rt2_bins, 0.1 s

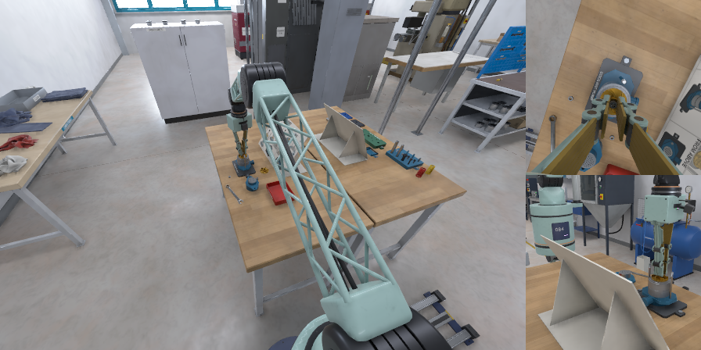R 1081 -48 135, 0 0 -100, 24 -97 0, 12. Camera 59 182 858, 70 -25 -66, -34 -94 0

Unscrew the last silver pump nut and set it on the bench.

0 128 128 128 128 128 136 243
